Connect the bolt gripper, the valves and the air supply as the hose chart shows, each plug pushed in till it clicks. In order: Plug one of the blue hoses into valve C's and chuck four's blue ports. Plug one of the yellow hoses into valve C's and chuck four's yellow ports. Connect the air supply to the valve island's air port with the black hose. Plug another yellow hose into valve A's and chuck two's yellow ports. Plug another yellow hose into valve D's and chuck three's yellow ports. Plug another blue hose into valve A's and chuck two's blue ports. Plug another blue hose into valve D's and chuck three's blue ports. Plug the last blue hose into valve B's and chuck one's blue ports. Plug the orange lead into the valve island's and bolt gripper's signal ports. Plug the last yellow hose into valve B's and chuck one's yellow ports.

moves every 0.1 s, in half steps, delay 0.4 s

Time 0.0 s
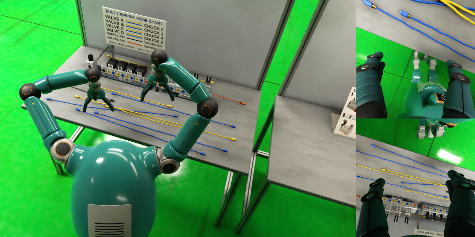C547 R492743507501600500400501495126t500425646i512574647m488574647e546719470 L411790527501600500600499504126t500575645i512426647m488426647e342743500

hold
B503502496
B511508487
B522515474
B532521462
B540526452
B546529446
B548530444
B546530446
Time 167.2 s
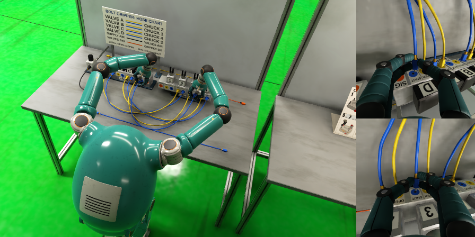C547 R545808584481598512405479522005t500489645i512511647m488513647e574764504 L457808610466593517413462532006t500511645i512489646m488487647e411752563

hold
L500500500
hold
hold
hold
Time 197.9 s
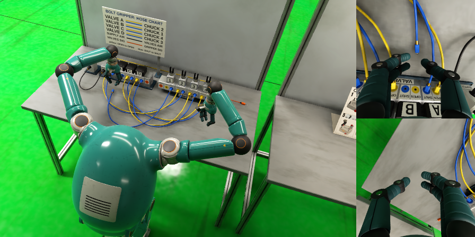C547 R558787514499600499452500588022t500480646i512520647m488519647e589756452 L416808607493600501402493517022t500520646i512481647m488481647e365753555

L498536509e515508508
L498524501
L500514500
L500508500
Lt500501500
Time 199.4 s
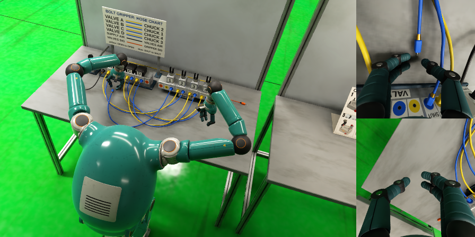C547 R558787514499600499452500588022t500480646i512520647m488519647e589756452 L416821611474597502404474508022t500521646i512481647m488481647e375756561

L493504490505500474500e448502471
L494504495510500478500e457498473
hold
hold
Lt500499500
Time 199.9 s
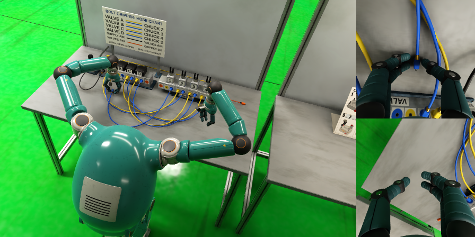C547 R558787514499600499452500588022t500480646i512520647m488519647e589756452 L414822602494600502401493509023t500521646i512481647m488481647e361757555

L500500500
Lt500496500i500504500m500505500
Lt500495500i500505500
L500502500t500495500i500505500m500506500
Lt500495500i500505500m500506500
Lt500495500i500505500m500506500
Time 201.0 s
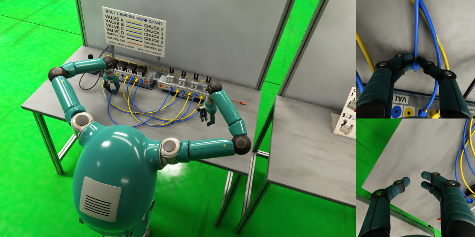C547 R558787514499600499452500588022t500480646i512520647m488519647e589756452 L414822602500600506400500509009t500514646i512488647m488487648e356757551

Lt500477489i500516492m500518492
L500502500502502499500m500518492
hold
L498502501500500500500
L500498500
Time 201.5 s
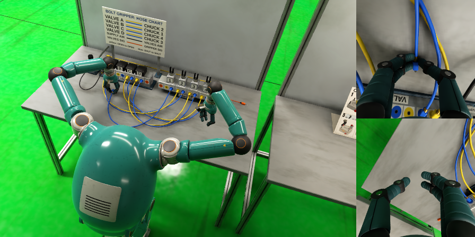C547 R558787514499600499452500588022t500480646i512520647m488519647e589756452 L414823602500600506400500509006t500513646i512490647m488489647e356757551

L501478502499502498500
L502454506501506496500
L509434518502512491500
L520428534502518487500
L530448554502520485500
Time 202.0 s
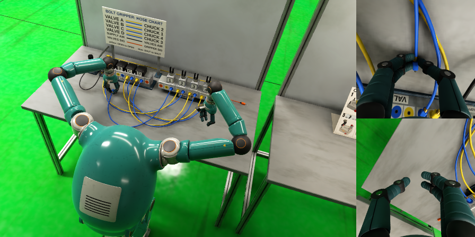C547 R558787514499600499452500588022t500480646i512520647m488519647e589756452 L414823602501600507400500509006t500512646i512490646m488488647e356757551

L536476567500520485500
L530506560500518487500e541508526
L521522544503514489500
L511520524502508491500
L503514512501504496500
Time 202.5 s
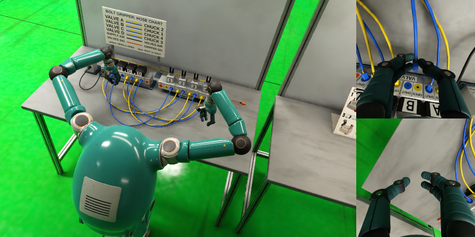C547 R558787514499600499452500588022t500480646i512520647m488519647e589756452 L418808609511599507403509521006t500512646i512490646m488489647e359755552

L501508504
hold
hold
hold
hold
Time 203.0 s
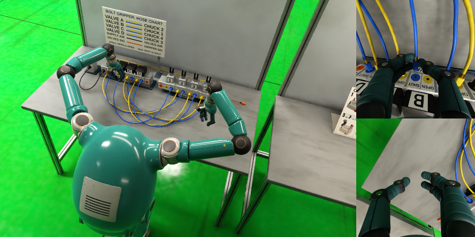C547 R558787514499600499452500588022t500480646i512520647m488519647e589756452 L423811619520598505407517532006t500512646i512490646m488489647e365757557

L502500508504502499500
L502498514506502498500
L503500516
L504500515502500499500
L506500515502500499500
L504500513
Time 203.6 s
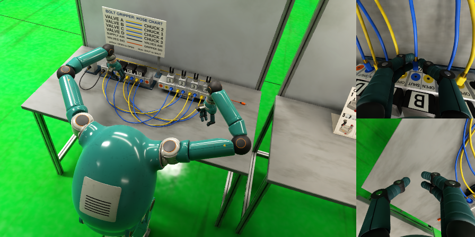C547 R558787514499600499452500588022t500480646i512520647m488519647e589756452 L423811620521598507407517533006t500512646i512490646m488489647e365758557

L503500512502500499500
L503500512
L504500515504500499500
L505500517
L506500519504500499500
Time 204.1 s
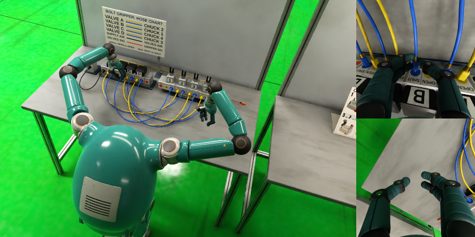C547 R558787514499600499452500588022t500480646i512520647m488519647e589756452 L424811624521597509407517533006t500512646i512490646m488488647e367758558

L506500521
L506500521504498499500
L504502513
L502500508
L501500502499500498500
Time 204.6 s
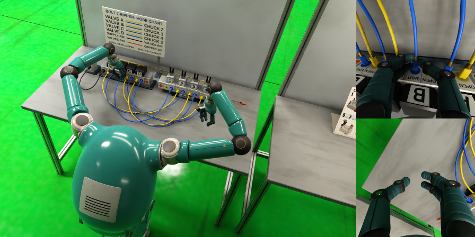C547 R557787514499600499452500588022t500480646i512520647m488519647e589756452 L425811625521597510407517534006t500512646i512490646m488488647e369759559

L500500500496500499500
L499500496496500501500
hold
hold
hold
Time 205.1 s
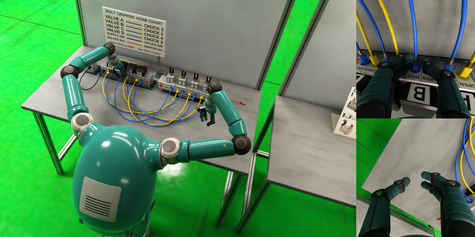C547 R558787514499600499452500588022t500480646i512520647m488519647e589756452 L425811626522597509407517534006t500512645i512490646m488488647e369759559

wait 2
L499500498t500481491i500513494m500516493
L500500500t500492495i500505497m500507496
R500498500 L500498500t500504499i500495499m500497499
L499494498t500508500i500492500m500493500
L495478489498496501500t500508501i500491501m500493500
R500502500 L487462477498492501500i500494501
L482450459497484503500t500502500m500498500e472468477
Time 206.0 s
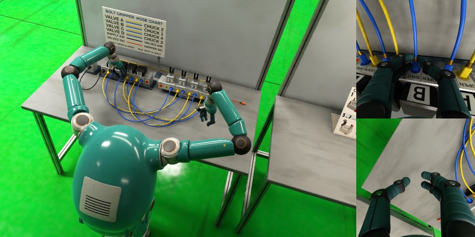C547 R558787514499600499452500588022t500480646i512520647m488519647e589756452 L425811626521597508407517533008t500513645i512489646m488487647e370759560

L476444445495476506500e464466471
L472442433493472506500e458466464
L466446425493470506500
R500500500501500498500 L464450419492470507500
L461454416491472505500
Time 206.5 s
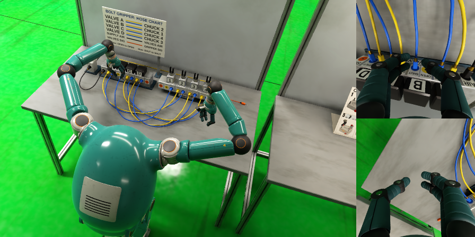C547 R558787515499600499452500588022t500480646i512520647m488519647e589756452 L422803619519598508404516525023t500521646i512481647m488481647e366755557

L460458414493472504500
R499500502 L458462414493472506500
L458466412492472507500
L458470412492472507500
L455478411492472507500
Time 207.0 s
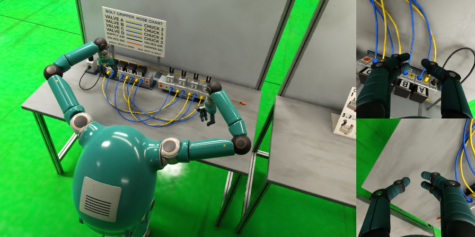C547 R558787515500600500452500588022t500480646i512520647m488519647e589756452 L412789598512599507401512497023t500521645i512480647m488481647e353749546

L453488412491472505500
L459504422491472505500i500501500
L467518437492472507500
L480528460493478506500
L491530482495486504500
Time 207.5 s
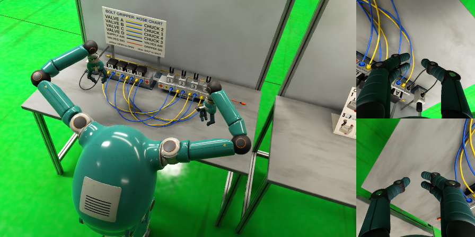C547 R558787515500600500452500588022t500480646i512520647m488519647e589756452 L401781574504600504405505471023t500521645i512480647m488481647e341750534

L496520495496492501500
L498508499
hold
hold
hold
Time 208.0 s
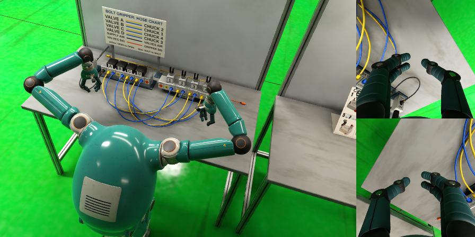C547 R558787515500600500452500588022t500480646i512520647m488519647e589756452 L394787562500600500412500452023t500521645i512481647m488481647e334754527

R500496500 L500496500
R500486500502502499500e499490498 L500486500e500490500
R499472498e499476498 L502472499502500499500e500478500
R499460498e500466500 L502460499e500468500
R500450500e499464504 L499450498e502462501
R500454500e499464504 L500452500e502464501
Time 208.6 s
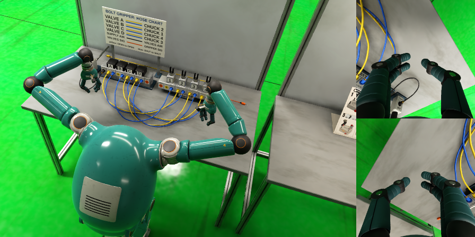C547 R558786515500600500452500588022t500480646i512520647m488519647e589755452 L394786562500600499412500452023t500521645i512481647m488481647e334754526

R499458498502500499500e500466500 L500458500502500499500e500464500
R499456498e499460498 L499456498e499460498
R500454500e498454499 L499454498e500452494
R500454500e498456499 L500456500e501454496
R500456500e498458499 L500456500e501456496
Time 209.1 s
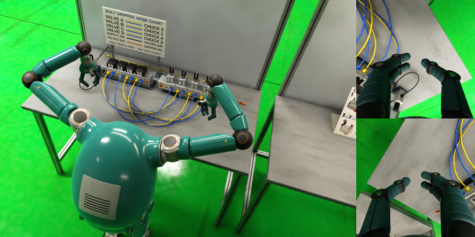C547 R557774514500600501453499588022t500480646i512520647m488519647e589746453 L394774562501600501412501452023t500521645i512481647m488481647e334744527

R500460500e497458497 L499458498e500458494
R499464498502500499500e496462495 L499462498502500499500e500462494
R499466498e499466496 L500466500e498464494
R499458498e497460497 L500460500e500458494
R500458500e495458497 L500458500e502456493
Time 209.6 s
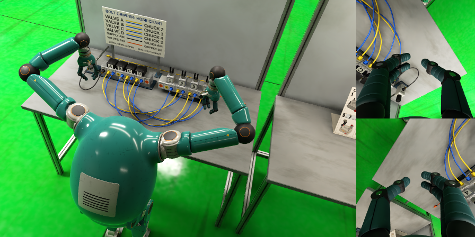C547 R557761514501600502453499588022t500480646i512520647m488519647e588734452 L394761561501600501412501452023t500521645i512481647m488481647e335732525

R500464500e496464499 L500464500e503462495
R501470502e494468502 L501470502e505466496
R503478503498500499500e492476502 L501478502498500501500e504472499
R502494506496500499500e494490508 L501494504496500501500e507488504
R502502506496500501500e498500507 L502502506e506502505
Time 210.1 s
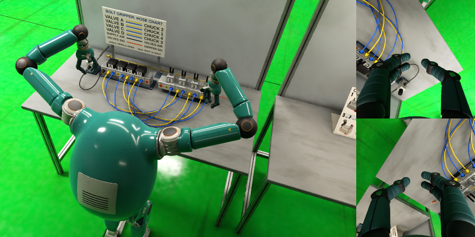C547 R557751514501600502453498588022t500480646i512520647m488519647e587724452 L394751561501600502412502452023t500521645i512481647m488481647e335722524

Re501504502 L501508504498500501500
R500504500
R499492498
hold
B500499500
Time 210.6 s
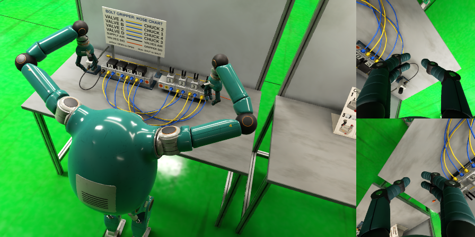C547 R558749515500600499453500588022t500480646i512520647m488519647e586721452 L395749562501600499412500452023t500521645i512481647m488481647e336718524

B504496502
B509490505
B514483508
B519478510
B524473512
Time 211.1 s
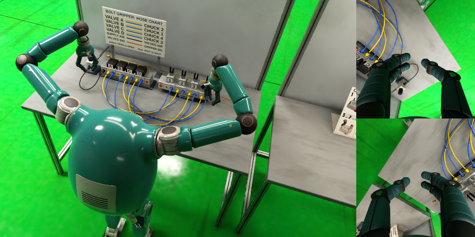C547 R558749515500600500452500588022t500480646i512520647m488519647e586721453 L395749562501600499413500452023t500521645i512481647m488481647e337719525

B527470514
B530467515
B531465516
B532465517
B531465516
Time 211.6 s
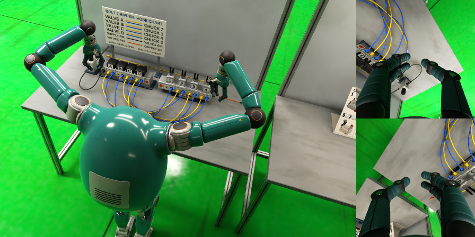C547 R568749525500600500449500586022t500480646i512520647m488519647e597721462 L404749566501600499414500449022t500521645i512481647m488481647e345719526

B530467515
B527469514
B524473513
B520477511
B516482509
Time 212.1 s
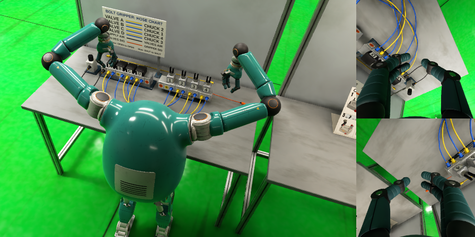C547 R586749543500600500444500583022t500480646i512520647m488519647e618721482 L419749575501600499418500443022t500521645i512481647m488481647e363719531

B511488506
B506494503
hold
hold
hold
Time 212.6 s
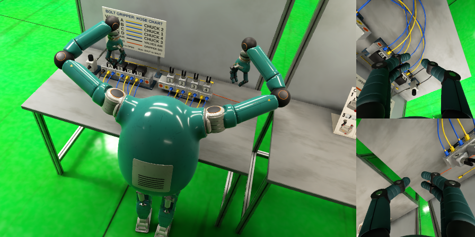C547 R597749557500600500441500581022t500480646i512520647m488519647e633721498 L429749581500600499420500440022t500521645i512481647m488481647e376719535

hold
hold
hold
hold
R501502502
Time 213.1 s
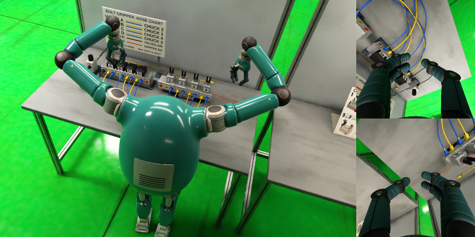C547 R597749557500600500441500580022t500480646i512520647m488519647e635721500 L429749581501600500420500440022t500521645i512481647m488481647e377719536

R510512512500504500500e499496498 L500500500
R522526525500510500500e499496498
R533538536500520500500
R538548545500528500500
R544556552500532500500
R547560555502534499500
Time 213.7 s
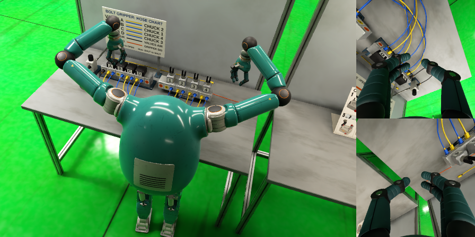C547 R599751559500600500442500582022t500480646i512520647m488519647e635721500 L430749581501600500420500440022t500521645i512481647m488481647e377719536

R547564555502534499500
R545564556502534499500
R545566554502534499500
R544568552501534498500
R544570550499534498500
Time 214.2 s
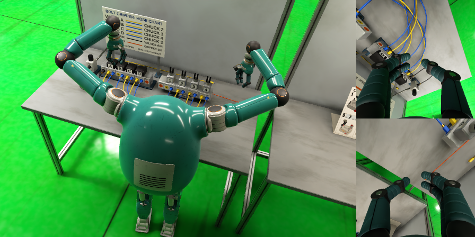C547 R609763571500600499463501593022t500480646i512520647m488519647e634725503 L430749581501600499420500440022t500521645i512481647m488481647e377719536

R542572550500532500500
R539574547502532499500e485528534
R537576541502534499500
R529572535502534499500
R522566525501532498500
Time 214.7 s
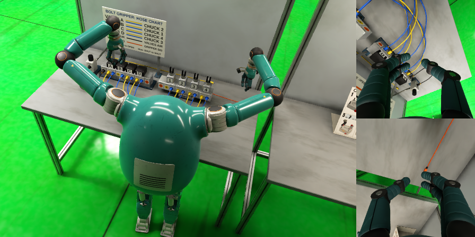C547 R621781585500600499494501600022t500480646i512520647m488519647e632734512 L430749581501600500420500440022t500521645i512481647m488481647e377719536

R513552515501526498500
R506538507502518499500
R501518504
R500504500500502500500
R500500500
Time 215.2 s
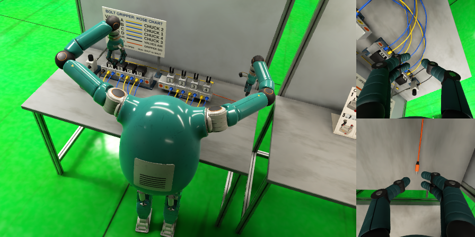C547 R629801596500600500525501597022t500480646i512520647m488519647e627742521 L430749581501600500420500440022t500521645i512481647m488481647e377719536

hold
hold
hold
hold
hold
R500498500
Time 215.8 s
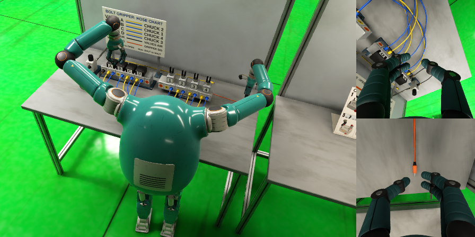C547 R630806597500600500532500595022t500480646i512520647m488519647e626745522 L430749581501600499420500440022t500521645i512481647m488481647e377719536

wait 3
R494520502499504496500
R488540501498508492500
R486556502497508490500
R488556503497506490500
R492550502
R498540501499502498500
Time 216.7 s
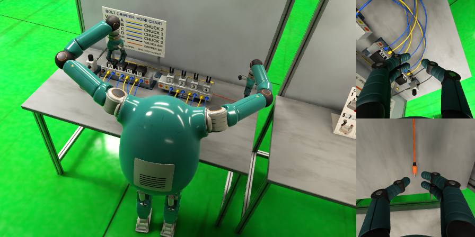C547 R629808597502600499534500594022t500480646i512520647m488519647e626745522 L430749581501600500420500440022t500521645i512481647m488481647e377719536

R500528500
R502518499
R502508499
hold
hold
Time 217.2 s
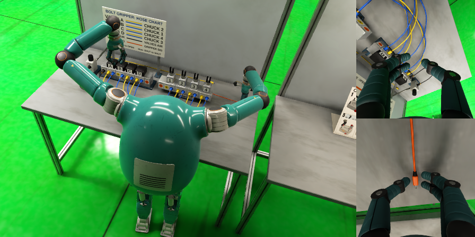C547 R627821597507600498538500593022t500480646i512520647m488519647e624752524 L430749581501600500420500440022t500521645i512481647m488481647e377719536

Rt500504500i500496500m500496500
R500502500t500505500i500495500m500495500
Rt500505500i500495500m500495500
Rt500505500i500495500m500495500
Rt500505500i500495500m500495500
Rt500503500i500495500m500495500
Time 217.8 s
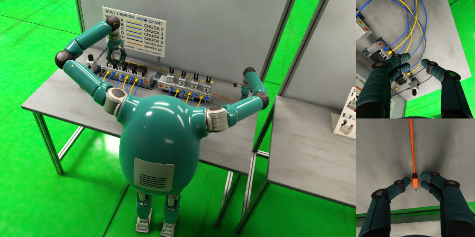C547 R628823597507600498538500593019t500482646i512518647m488517647e624753524 L430749581501600500420500440022t500521645i512481647m488481647e377719536

Rt500499500i500495500m500500499
R500502500t500505498i500497499m500496498
Rt500514494i500492496m500490496
Rt500522490i500487494m500484494
Rt500522489i500485493m500483493
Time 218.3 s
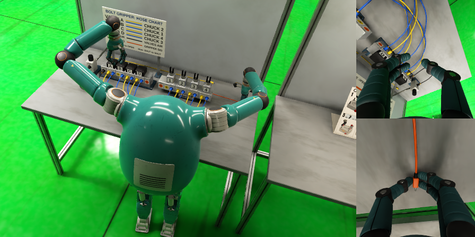C547 R628823597507600498538499593009t500486646i512512647m488513647e624753524 L430749581501600499420500440022t500521645i512481647m488481647e377719536

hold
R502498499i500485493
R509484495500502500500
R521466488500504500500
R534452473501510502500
